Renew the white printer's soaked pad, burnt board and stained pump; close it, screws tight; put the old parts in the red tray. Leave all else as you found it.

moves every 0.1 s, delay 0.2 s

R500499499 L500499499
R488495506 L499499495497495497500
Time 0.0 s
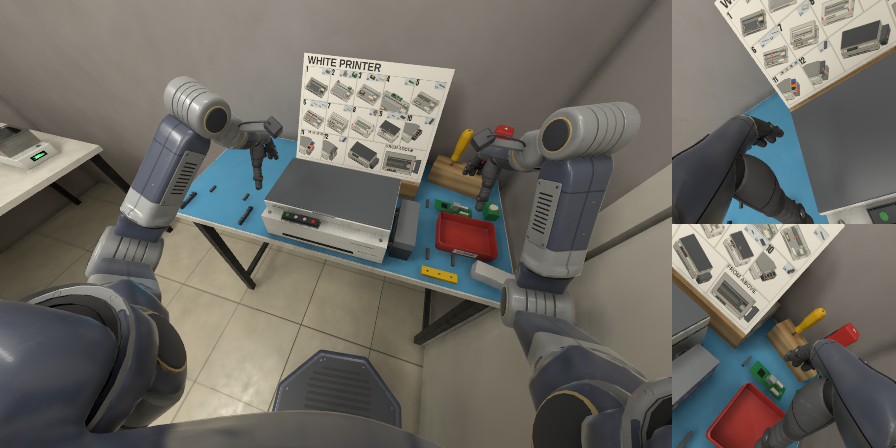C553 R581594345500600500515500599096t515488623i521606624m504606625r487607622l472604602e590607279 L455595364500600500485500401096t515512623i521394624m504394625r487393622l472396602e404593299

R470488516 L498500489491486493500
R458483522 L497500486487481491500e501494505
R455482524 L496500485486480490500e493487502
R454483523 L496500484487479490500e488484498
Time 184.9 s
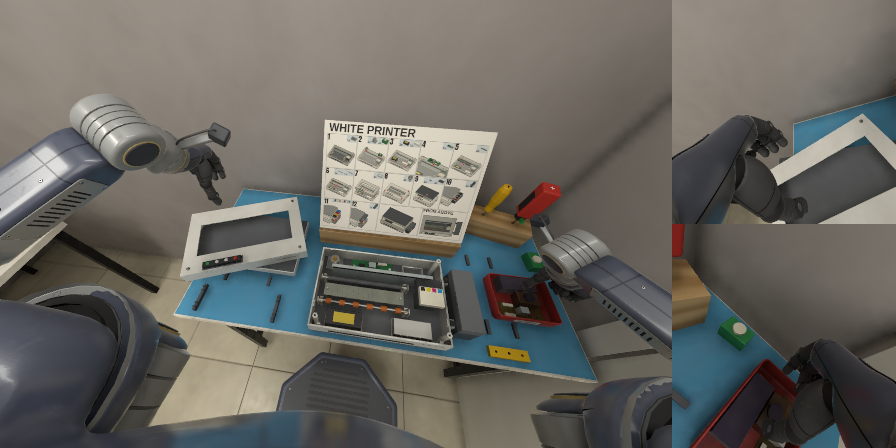C553 R632641304498600502600502508041t515508624i515585625m506544574r490540566l478539559e626575226 L432591344504600504524502403068t515495624i521412626m503412626r488412622l473410609e376560268

R513496517501472499500
R514495517501472499500
R514496517501473500500e501487498
R513496517501473500500e502484504
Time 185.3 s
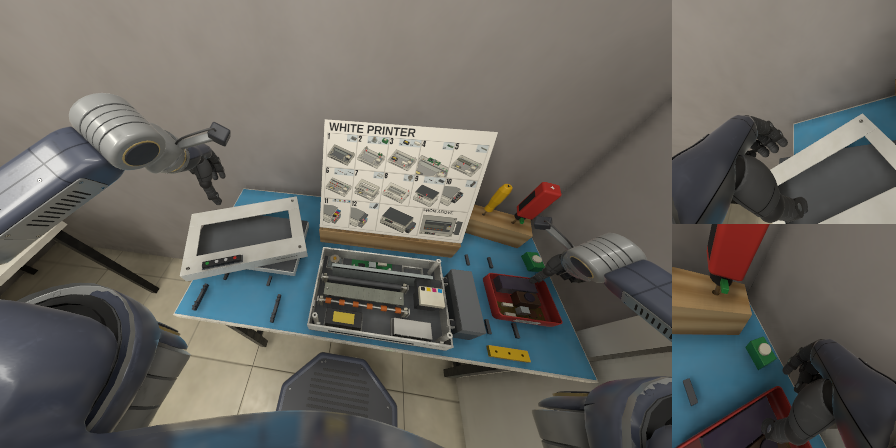C553 R637639312498600501587501549041t515508624i515585625m506544574r490540566l478539559e626570221 L432591344504600504524502403068t515495624i521412626m503412626r488412622l473410609e376560268

R512496517501472500500e502488507
R513496517501472500500
R513496517501473499500
R511501515501476499500
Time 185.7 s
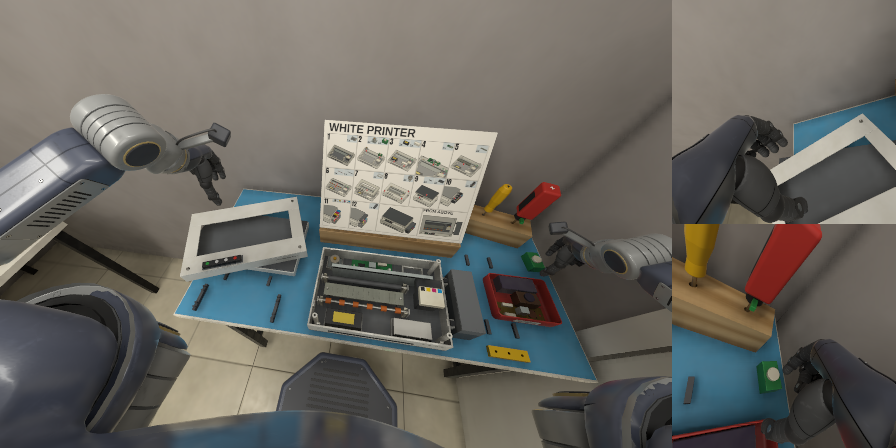C553 R643638320497600500560501580041t515508624i515585625m506544574r490540566l478539559e627564222 L432591344504600503524502403068t515495624i521412626m503412626r488412622l473410609e376560268

R509511512501480499500
R506516508501486500500
R503511503501493500500
R500504500
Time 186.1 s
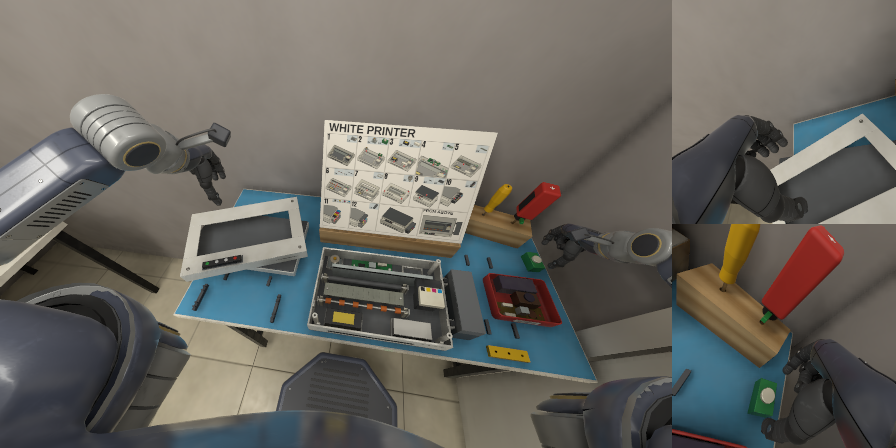C553 R649639327498600500528500596041t515508624i515585625m506544574r490540566l478539559e627569227 L432591344504600504524502403068t515495624i521412626m503412626r488412622l473410609e376560268

R499501499
hold
hold
R500505499500499500500
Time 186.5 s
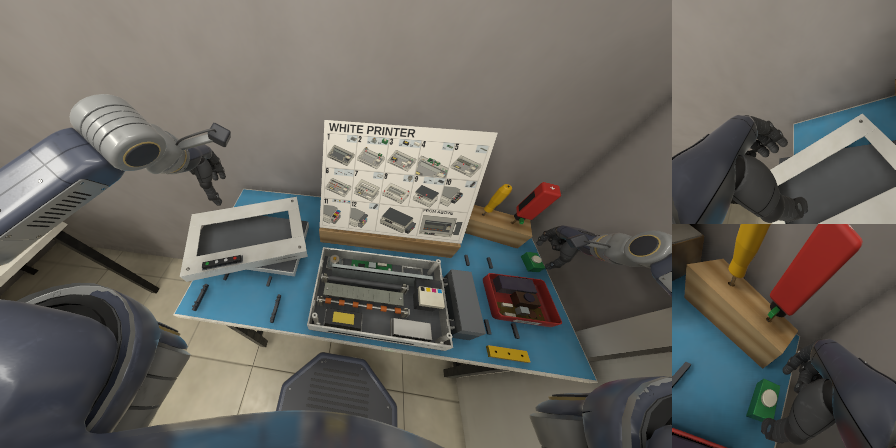C553 R649642328498600501522499598041t515508624i515585625m506544574r490540566l478539559e627573228 L432591344504600504524502403068t515495624i521412626m503412626r488412622l473410609e376560268

R500512499
R500521499500499500500e498511505
R500527499e497514506
R500519500e498510505
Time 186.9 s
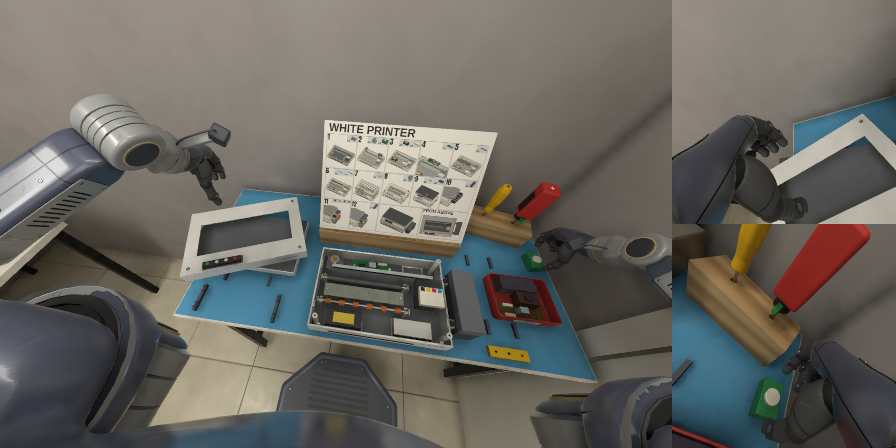C553 R649645328498600501521499598041t515508624i515585625m506544574r490540566l478539559e626575229 L432591344504600504524502403068t515495624i521412626m503412626r488412622l473410609e376560268

hold
hold
hold
hold
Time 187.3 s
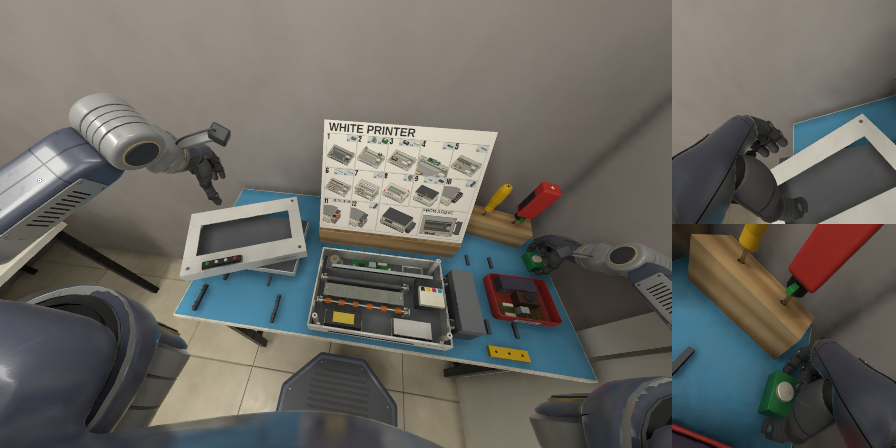C553 R649653328498600501520500598041t515508624i515585625m506544574r490540566l478539559e626579230 L432591344504600503524502403068t515495624i521412626m503412626r488412622l473410609e376560268

hold
Rt500508500i500492500
Rt500511500i500488500
Rt500511500i500488500
Rt500501500i500499500
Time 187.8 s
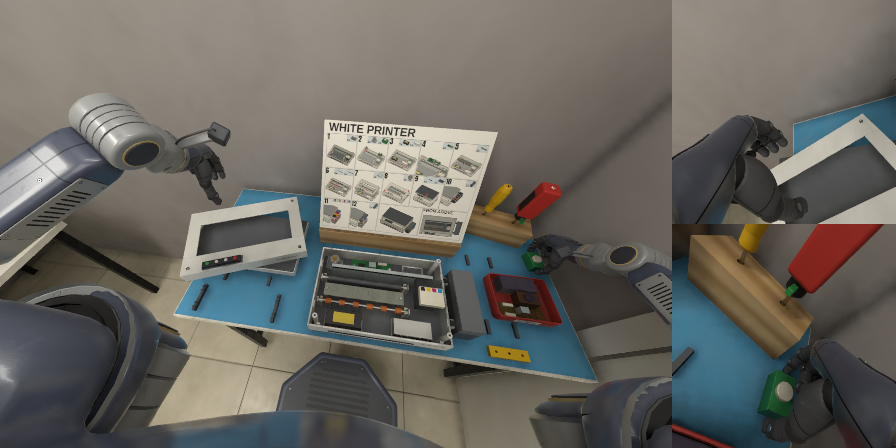C553 R649653328498600501520499598036t515511625i515581626m506544574r490540566l478539559e626579230 L432591344504600504524502403068t515495624i521412626m503412626r488412622l473410609e376560268

Rt501506499i501492499m500500499r500500499l501500499
Rt501515498i502483497m500500497r500500497l501500497
Rt501523496i502477495
Rm500500497r500500497
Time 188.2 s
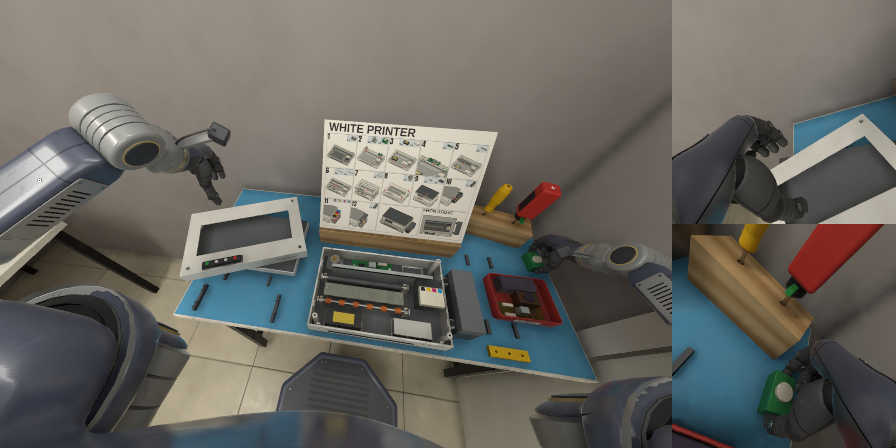C553 R650653328498600501520499598032t515514624i515578626m506544573r490540566l479539559e626579230 L432591344504600504524502403068t515495624i521412626m503412626r488412622l473410609e376560268

Rt501525495i502476494m500500497r500500497l501500497
Rm500500497
Rm500500497r500500497
Rm500500497r500500497l500500498
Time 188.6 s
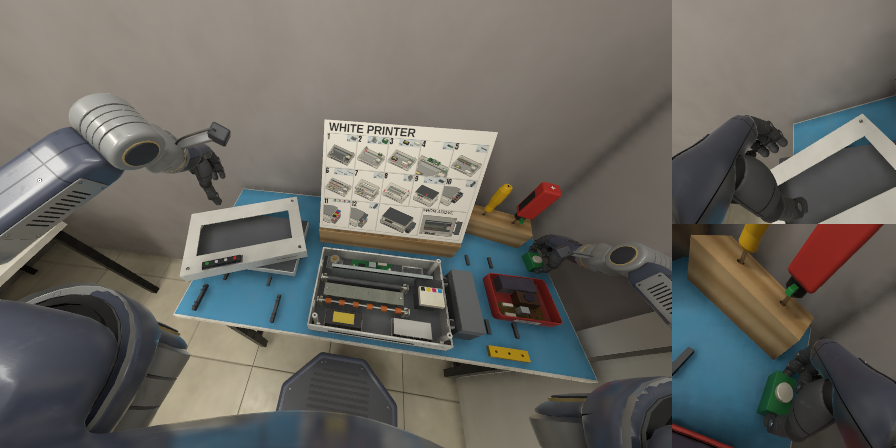C553 R650653328498600501520499598030t515515624i514576625m506544569r490540562l479539556e626579230 L432591344504600504524502403068t515495624i521412626m503412626r488412622l473410609e376560268

hold
R499495499m500500497r500501498l500501498
R499489499
R494480498500497500500
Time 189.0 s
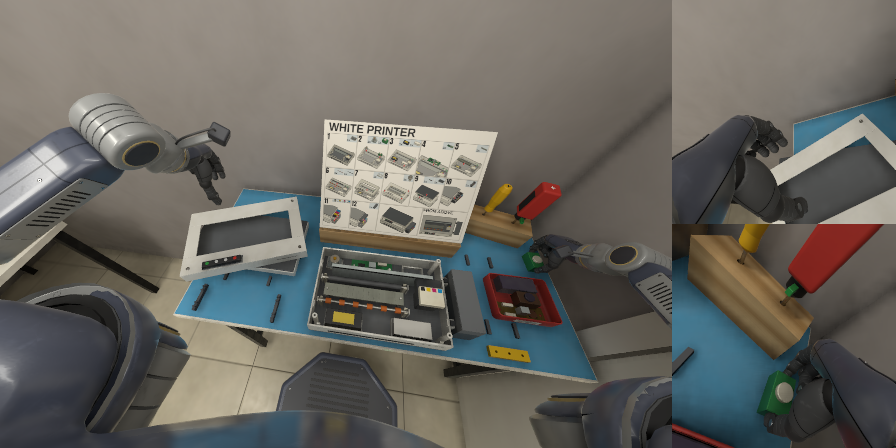C553 R649652328498600501520500598030t515515624i514576625m506544566r490539559l479539553e626579230 L432591344504600504524502403068t515495624i521412626m503412626r488412622l473410609e376560268

R483472497500492500500m500501498r499501499l500501499
R470471496500487500500
R459478495500482500500e501491492
R452484495500478500500r500501499l500501499e500494493
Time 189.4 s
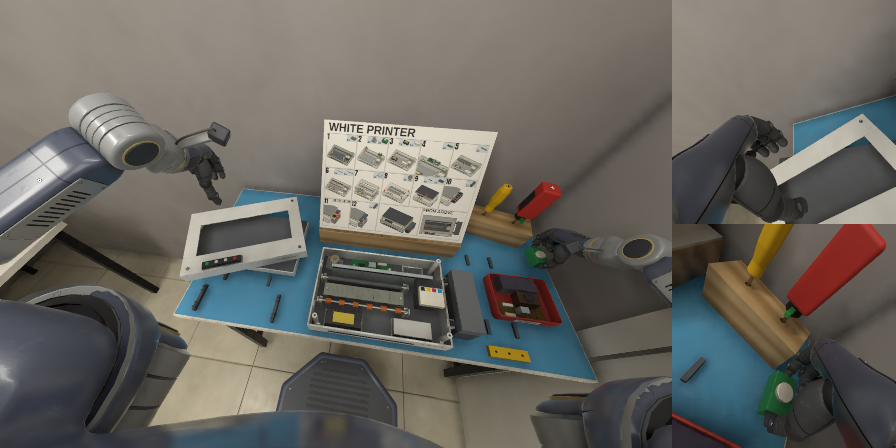C553 R644643327498600501512499599030t515515624i514576625m506544563r490541557l479540552e626575228 L432591344504600503524502403068t515495624i521412626m503412626r488412622l473410609e376560268

R451486495499478501500e500498497
R451486495500478501500e500499499
R452486495500478500500t500524495r500502499e500499500
R452485494500478500500e501498505
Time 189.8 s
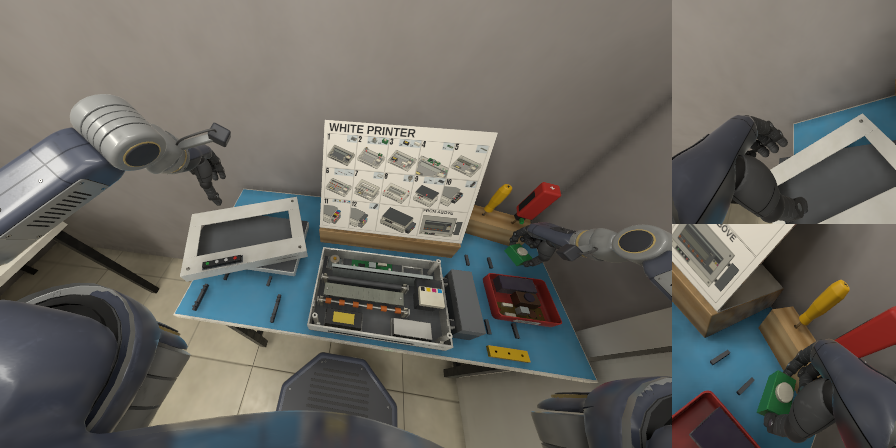C553 R624636325498600500481500598030t515515624i514576625m506545563r490542556l478542551e626572224 L432591344504600503524502403068t515495624i521412626m503412626r488412622l473410609e376560268

R451485494500478501500e501499508
R452485495500478501500e502497511
R452486495500478501500e502496515
R451486494500478500500e501497520
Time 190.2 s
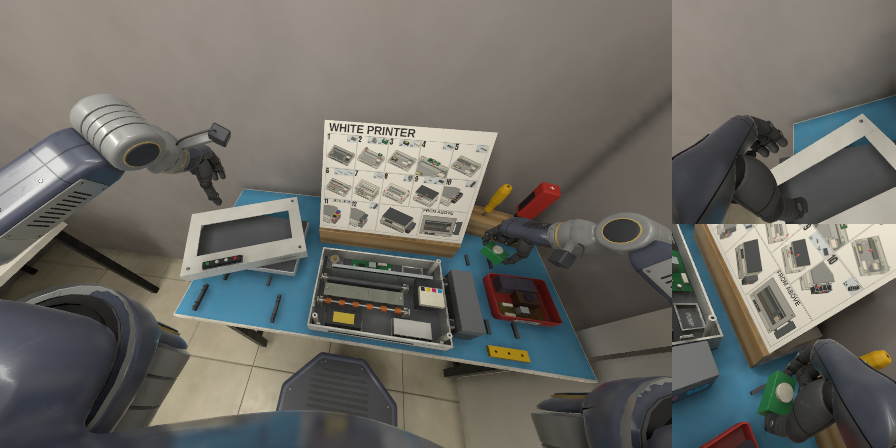C553 R603630323498600500449499586030t514515624i514576625m506545563r490543556l478542551e627572225 L432591344504600504524502403068t515495624i521412626m503412626r488412622l473410609e376560268

R452485495500478500500e501497522
R452486495500478501500e500497527
R452486494500478501500e499497529
R453488494500477500500e498499531
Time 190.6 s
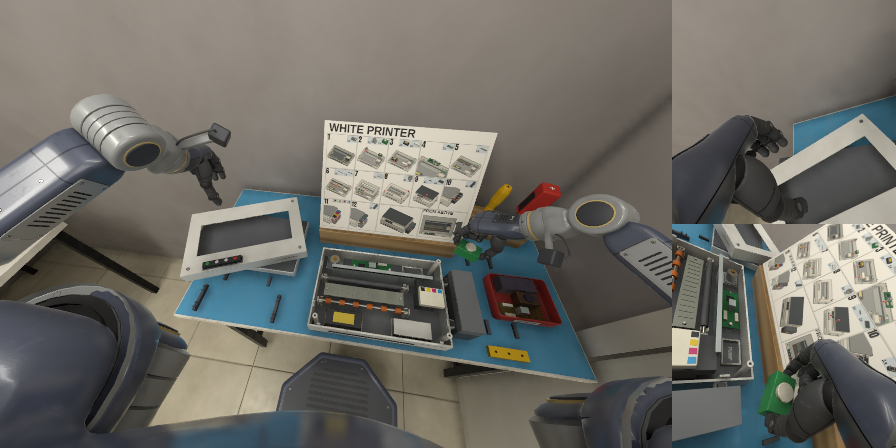C553 R582624321499600499423500564030t514515624i514576625m506545563r490543556l478542551e628570233 L432591344504600503524502403068t515495624i521412626m503412626r488412622l473410609e376560268

R454492494500476500500e496499535
R461505495500480501500
R473525497500489501500
R485529498500496500500
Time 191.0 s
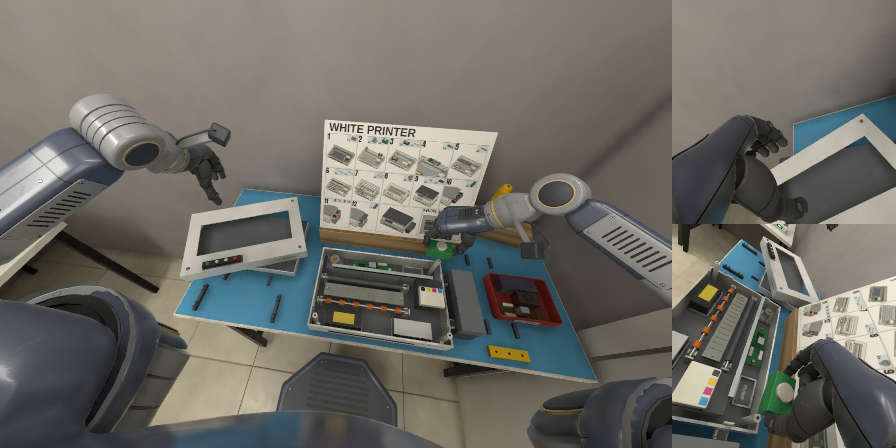C553 R561620319499600498406500534030t514515624i514576625m506545563r490543556l478542551e627568246 L432591344504600504524502403068t515495624i521412626m503412626r488412622l473410609e376560268

R494514498
hold
hold
hold
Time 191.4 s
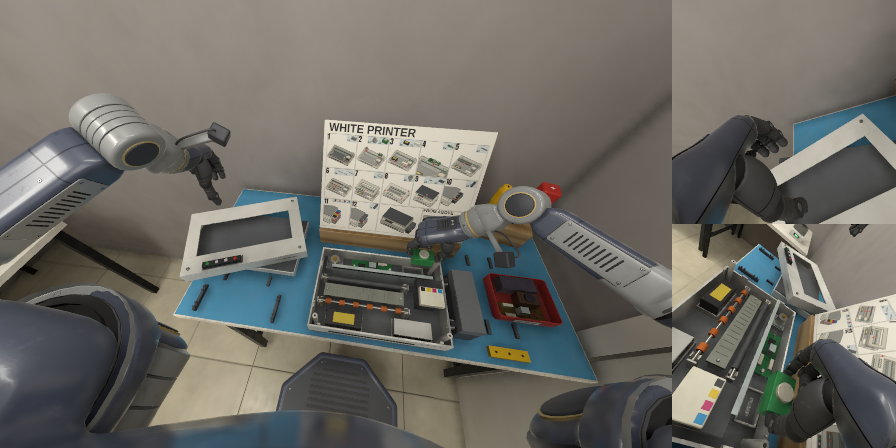C553 R555629319499600498404500527030t514515624i514576625m506545563r490543556l478542551e625574252 L432591344504600503524502403068t515495624i521412626m503412626r488412622l473410609e376560267

R501504499498499501500
R501509499497498502500
R500515499e497507504
R500520498e498507501
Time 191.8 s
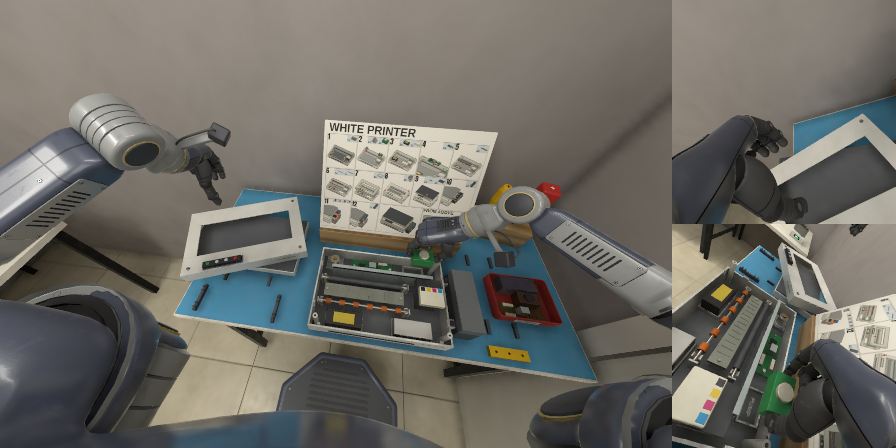C553 R556630319498600496404499526030t514515624i514576625m506545563r490543556l478542551e625574252 L432591344504600504524502403068t515495624i521412626m503412626r488412622l473410609e376560268

R500523498500500500500e497510501
R501523499
R501523500
R500521499500500500500
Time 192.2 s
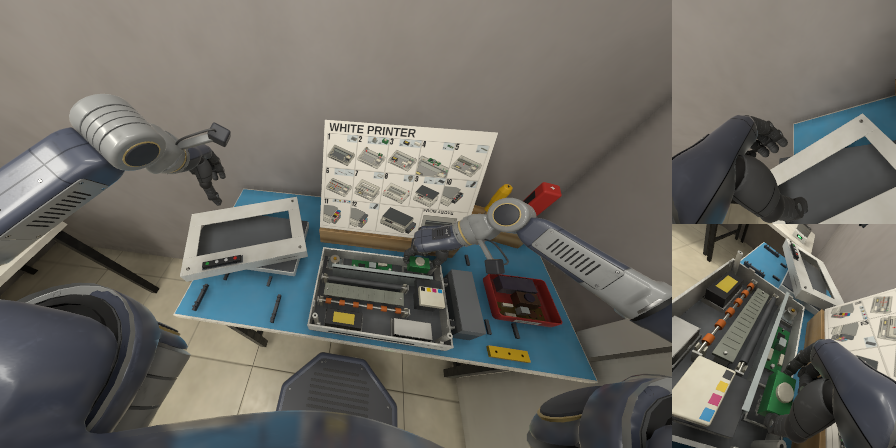C553 R556639318497600495403499526030t514515624i514576625m506545563r490543556l478542551e624578253 L432591344504600504524502403068t515495624i521412626m503412626r488412622l473410609e376560268

R500513499
hold
R500499499
hold
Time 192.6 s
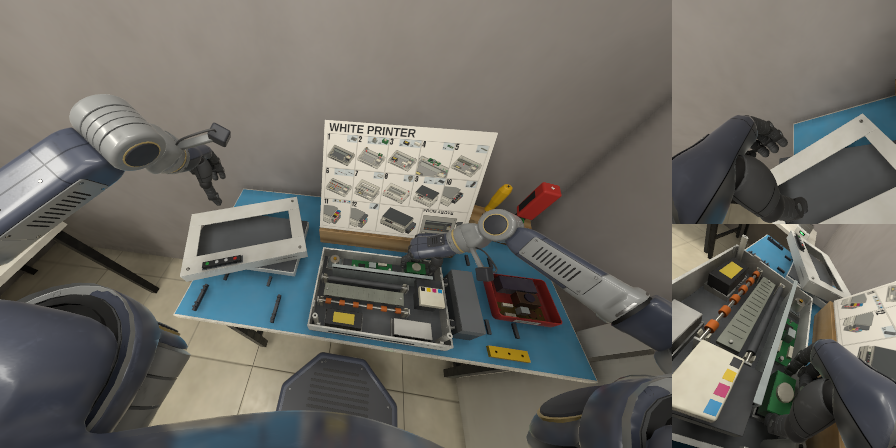C553 R556647318497600495403499525030t514515624i514576625m506545563r490543556l478542551e622583252 L432591344504600503524502403068t515495624i521412626m503412626r488412622l473410609e376560267

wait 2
R501500499
R501502499
R500505499
R500505499
R500505499
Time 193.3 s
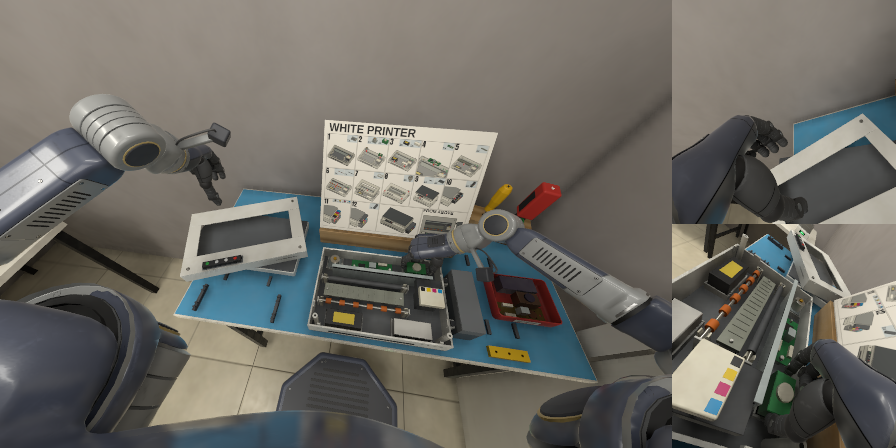C553 R556647318497600495403499526030t514515624i514576625m506545563r490543556l478542551e622584252 L432591344504600503524502403068t515495624i521412626m503412626r488412622l473410609e376560267

R500505499
R500505499
R500503499
hold
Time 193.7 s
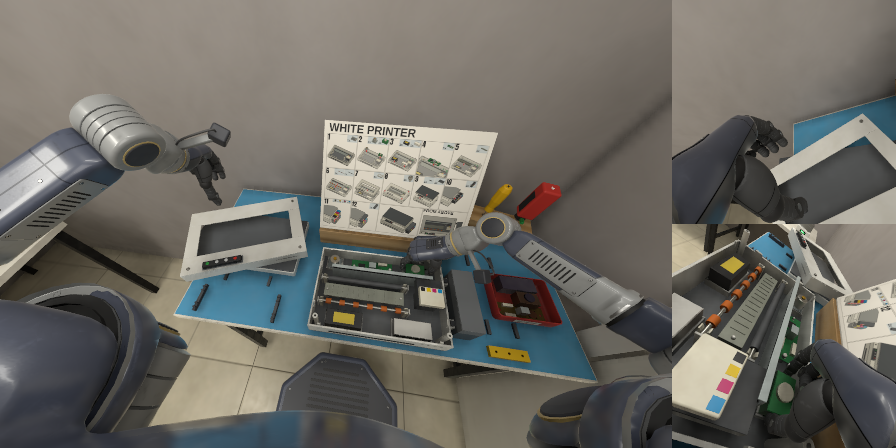C553 R556649318497600495403499526030t514515624i514576625m506545563r490543556l478542551e622585252 L432591344504600503524502403068t515495624i521412626m503412626r488412622l473410609e376560267

hold
Rt500512498i502488498
Rt501500500i500499500
Rt500499500i500502500
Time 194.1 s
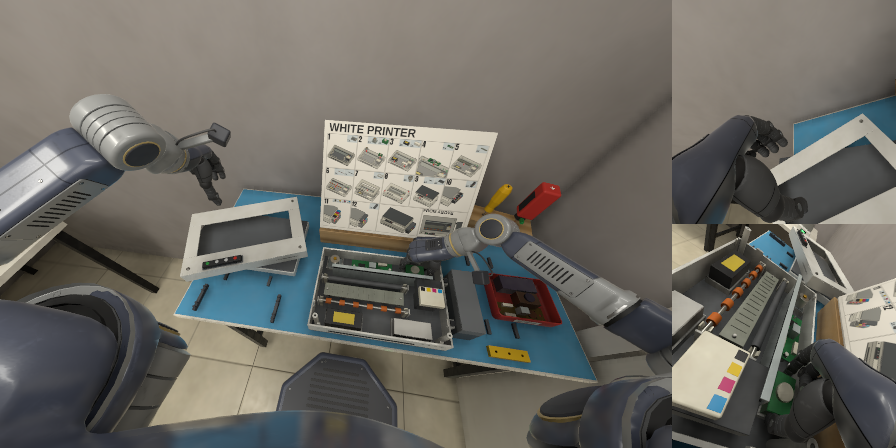C553 R556650318497600495403499525030t514515624i514576625m506545563r490543556l478542551e621586252 L432591344504600504524502403068t515495624i521412626m503412626r488412622l473410609e376560268

Rt500498500i500503500
Rt500497500i500503500
Rt500493500i500507500m500499503r500499502l500499501
Rt500495500m500499506r500496503l501497503
Rt500497500m500500507r500499505l501498505
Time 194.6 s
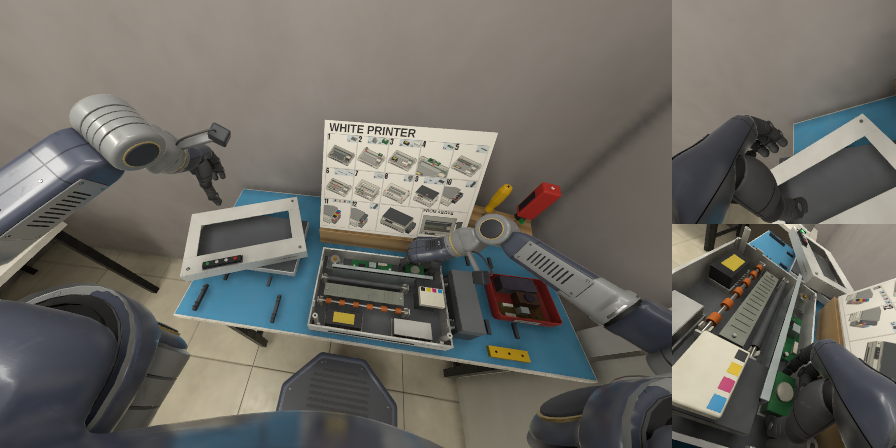C553 R556650318497600495403499526036t514512624i514580625m506545563r490543556l478542551e621586252 L432591344504600503524502403068t515495624i521412626m503412626r488412622l473410609e376560268

Rt501500500i501501500m500500506r500499504l500499504
Rm500500506r500501505l500500503
Rr500499505l500501503
hold
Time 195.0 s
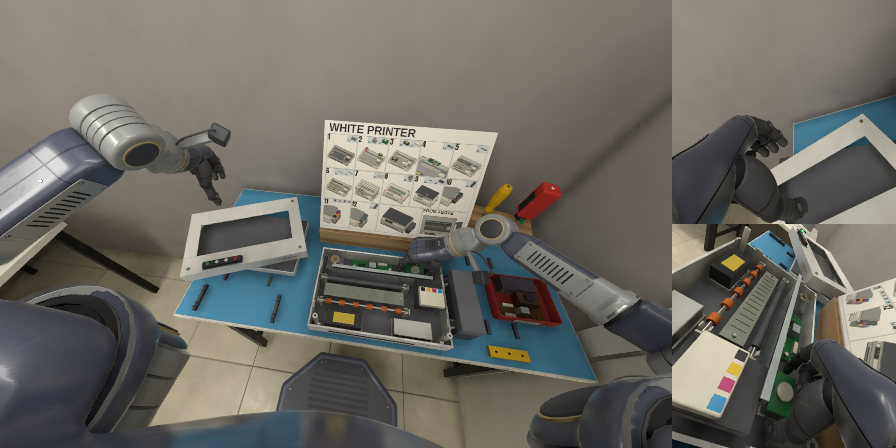C553 R556650318497600495403499526042t515508624i515585625m506544570r490541561l478539555e621586252 L432591344504600503524502403068t515495624i521412626m503412626r488412622l473410609e376560267

Rm500500501r500500502l500500502
Rr500500501l500499502
hold
R500490499e502493502
R500474499e505483503
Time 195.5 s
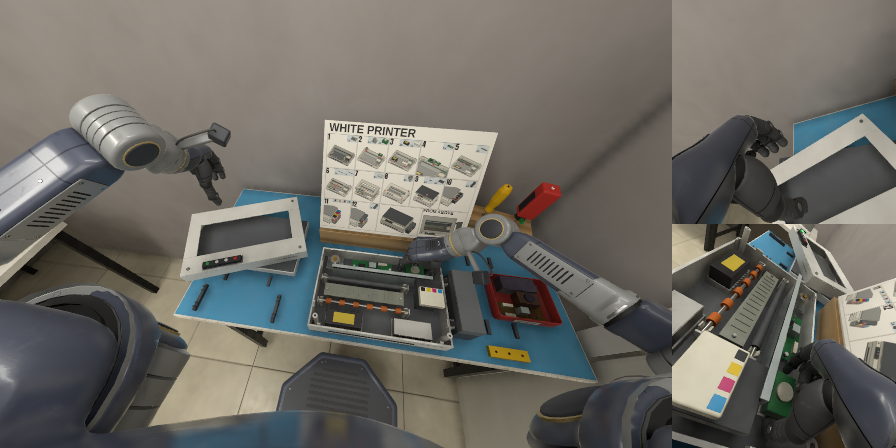C553 R556650318497600495403499526042t515508624i515585625m506544574r490540566l478539559e621586252 L432591344504600503524502403068t515495624i521412626m503412626r488412622l473410609e376560267

R500462499e506479502
R500458499e505480502
R500456499e505478502
R500451499e504474504
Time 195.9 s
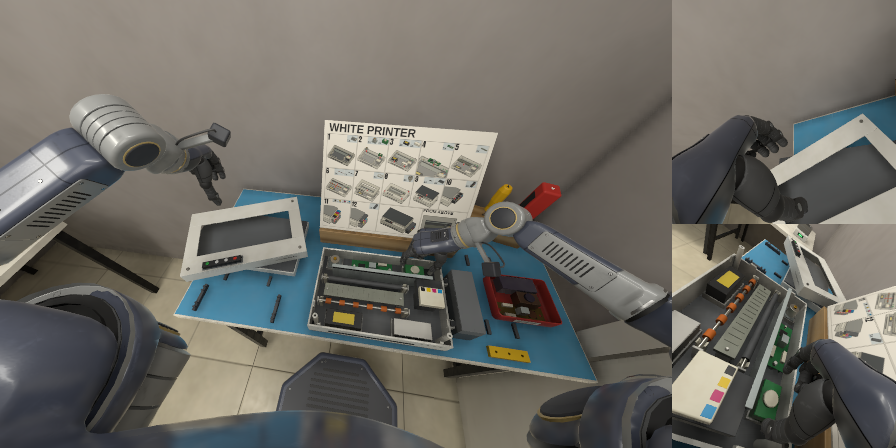C553 R556638318498600495403499526042t515508624i515585625m506544574r490540566l478539559e623580252 L432591344504600503524502403068t515495624i521412626m503412626r488412622l473410609e376560267

R502447500e503473504
R507448502e502476503
R515455506500505500500e503480496
R524467510500515500500e504483488
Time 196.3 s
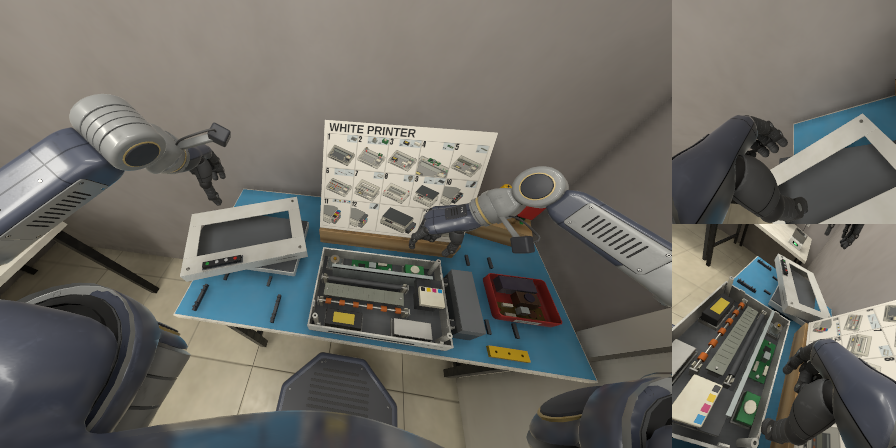C553 R557616319498600495403499526042t515508624i515585625m506544574r490540566l478539559e625569253 L432591344504600503524502403068t515495624i521412626m503412626r488412622l473410609e376560267

R533479514500523500500e505484481
R540487517500526499500e504488481
R544491519500528499500e503487481
R546494520500529499500
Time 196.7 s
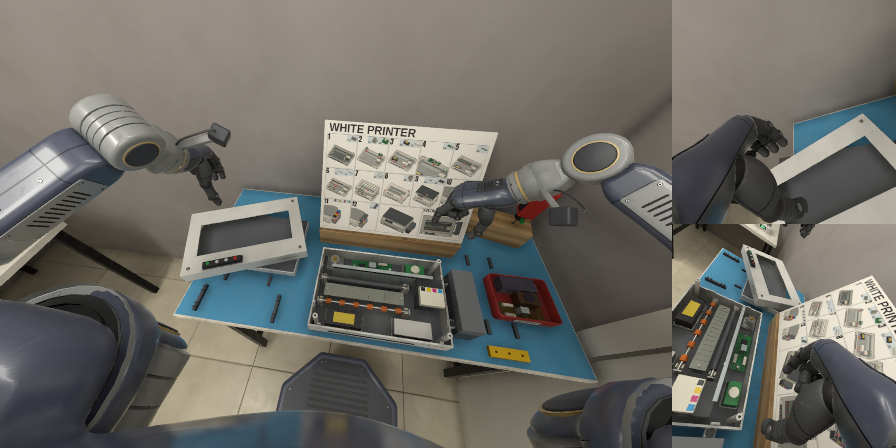C553 R568603324497600496413499549042t515508624i515585625m506544574r490540566l478539559e627560248 L432591344504600504524502403068t515495624i521412626m503412626r488412622l473410609e376560267

R546494520500529499500
R547494520501528498500e500487492
R547495520501528498500e499483496
R547495520501528499500e498483501
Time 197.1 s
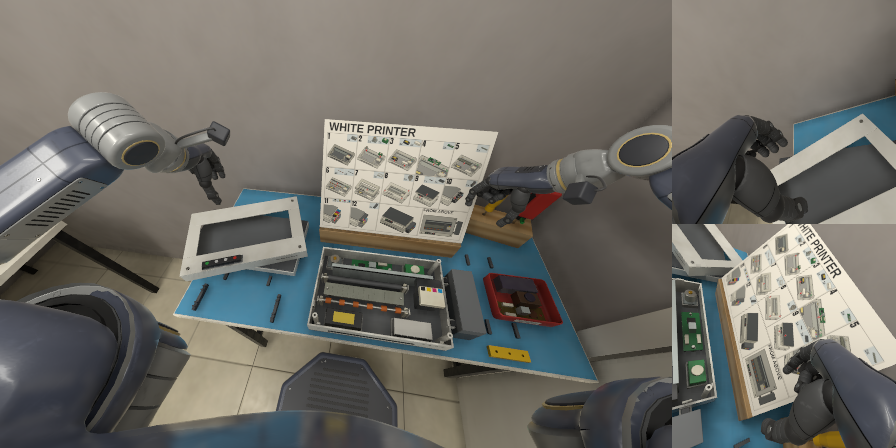C553 R589600333497600497442501581042t515508624i515585625m506544574r490540566l478539559e628555241 L432591344504600504524502403068t515495624i521412626m503412626r488412622l473410609e376560268

R546495520501529499500
R546494520500529498500
R546494520500528498500
R546494521501528498500
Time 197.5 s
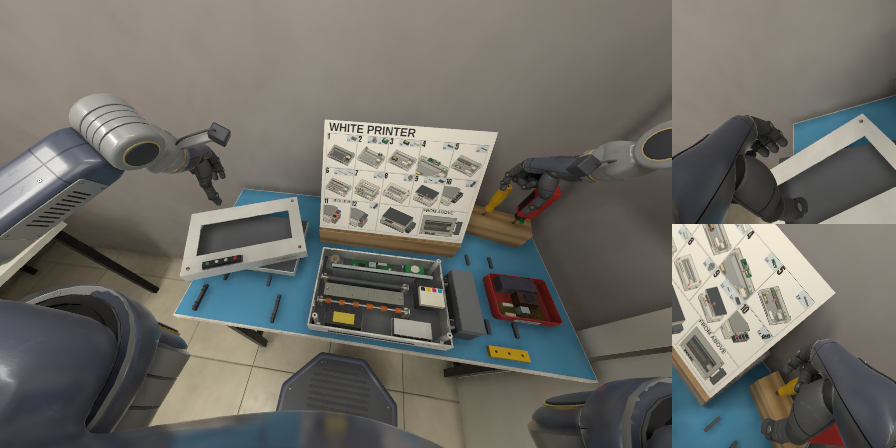C553 R610598343497600499482501598042t515508624i515585625m506544574r490540566l478539559e627548240 L432591344504600504524502403068t515495624i521412626m503412626r488412622l473410609e376560268

R546494521501529498500e497499520
R546494521501529498500e497507524
R535496516501522499500
R516498507500510499500
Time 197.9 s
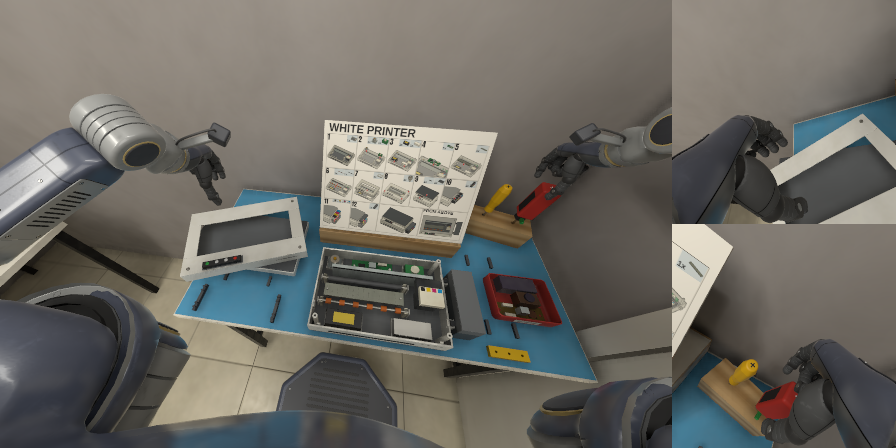C553 R631596352499600500526500597042t515508624i515585625m506544574r490540566l478539559e626545247 L432591344504600504524502403068t515495624i521412626m503412626r488412622l473410609e376560268

hold
hold
hold
hold
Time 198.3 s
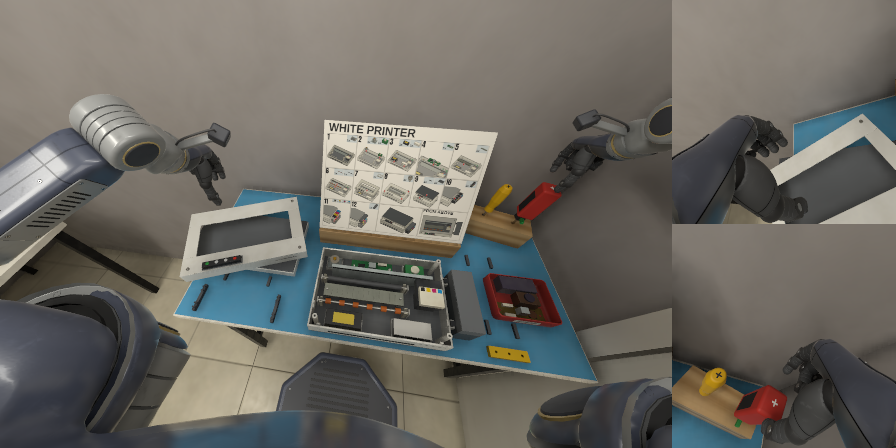C553 R637595355500600500539500592042t515508624i515585625m506544574r490540566l478539559e625546252 L432591344504600503524502403068t515495624i521412626m503412626r488412622l473410609e376560267

hold
R499501499
R499501499
hold
hold
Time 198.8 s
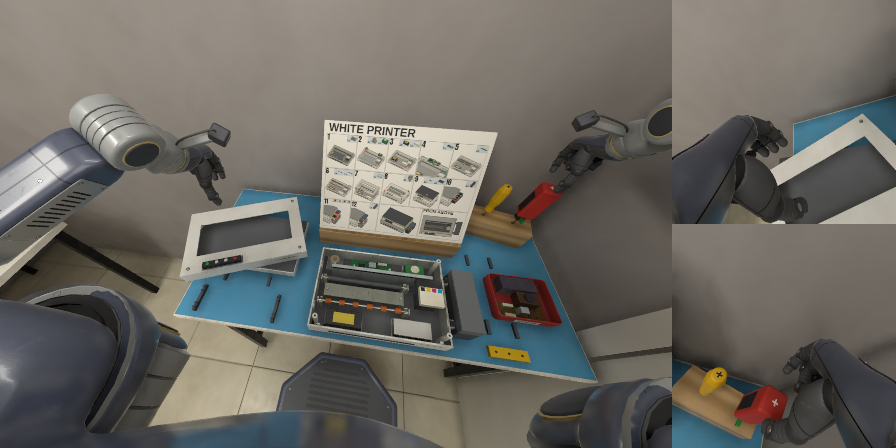C553 R637596355500600500539500592042t515508624i515585625m506544574r490540566l478539559e625546252 L432591344504600503524502403068t515495624i521412626m503412626r488412622l473410609e376560267

hold
Rt500498500i500503500m500500504r500500501
Rt500492501i502510501m499501521r500498512l501499504
Rt500485500i504515500m498522542r498508538l501501526
Rt500483498i505514499m498555545r497540554l497524546
